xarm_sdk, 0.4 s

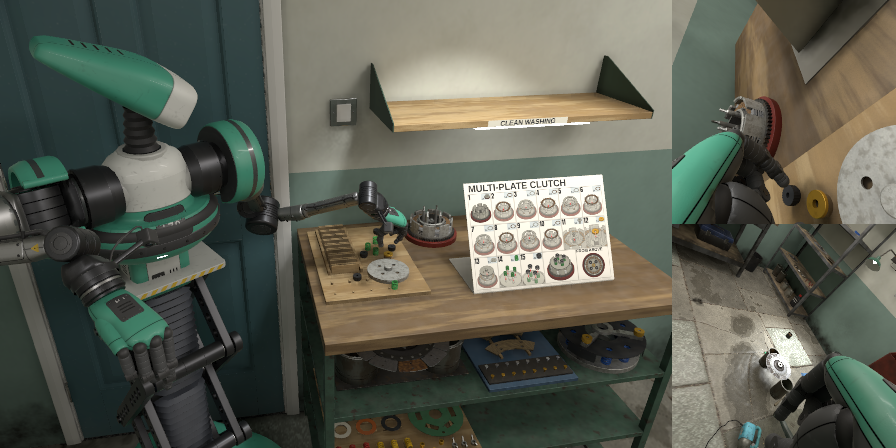R 485 -202 278, 13 2 -99, 97 21 13, 5, tips 15 32 125, 16 61 126, 7 43 74, -10 40 66, -21 39 59. L 160 632 67, -33 11 -94, -31 -95 0, 22, tips 15 -21 124, 15 -72 125, 6 -44 74, -10 -40 66, -21 -39 59. Base. Camera 1076 -389 801, -67 59 -44, 66 75 0
right.set_servo_cartesian([485.3, -202.2, 277.9, 172.3, 0.5, 102.2])
right.set_gripper_position(41)
right.move_thumb(14.9, 32.4, 124.6)
right.move_index(15.7, 61.2, 125.7)
right.move_middle(6.5, 43.1, 73.6)
right.move_ring(-10.1, 40.1, 66.1)
right.move_little(-21.3, 39.1, 59.3)
left.set_servo_cartesian([159.9, 632.3, 67.1, 179.9, 20.5, -17.9])
left.set_gripper_position(194)
left.move_thumb(15.4, -20.8, 124.3)
left.move_index(15.5, -71.8, 125.2)
left.move_middle(6.1, -43.7, 73.7)
left.move_ring(-9.9, -40.0, 65.6)
left.move_little(-21.2, -39.4, 59.1)
base.move(0.0, 0.0, 0.0)

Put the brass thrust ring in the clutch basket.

right.set_servo_cartesian([485.4, -202.3, 277.8, 172.3, 0.5, 102.2])
right.set_gripper_position(45)
right.move_thumb(14.8, 32.5, 124.6)
right.move_index(16.3, 61.3, 125.8)
right.move_middle(6.5, 43.1, 73.7)
right.move_ring(-10.1, 40.1, 65.9)
right.move_little(-21.0, 39.1, 59.4)
left.set_servo_cartesian([159.2, 633.3, 36.4, 179.8, 20.5, -18.0])
left.set_gripper_position(203)
left.move_thumb(15.4, -20.1, 124.2)
left.move_index(15.4, -73.4, 125.1)
left.move_middle(6.5, -43.7, 73.6)
left.move_ring(-9.9, -40.2, 66.4)
left.move_little(-21.3, -38.9, 59.3)
